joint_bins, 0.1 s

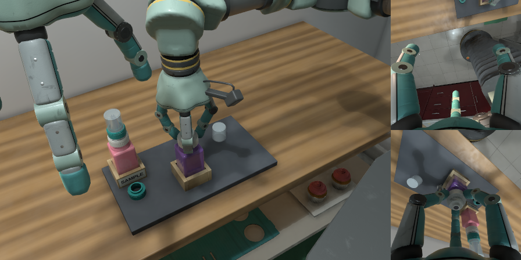R joints 87 20 -88 93 -129 111 141, 508 -59 123, -1 0 -100, 25 97 0, 31, tips 0 -23 146, 21 13 146, -21 11 146. L joints 122 37 -88 105 -106 129 -64, 415 166 377, 0 0 -100, 0 -100 0, 142, tips 0 82 147, 71 -41 147, -71 -41 147. Torso joints 391. Base. Camera 165 262 562, 53 -52 -67, -74 -67 -5

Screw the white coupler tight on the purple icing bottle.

128 128 128 128 128 128 128 39 128 120 130 138 133 133 118 134 133 128 128 128 128 128 128 128 255 128 128 128 128 128 128 128 128 128 128 128 128 128
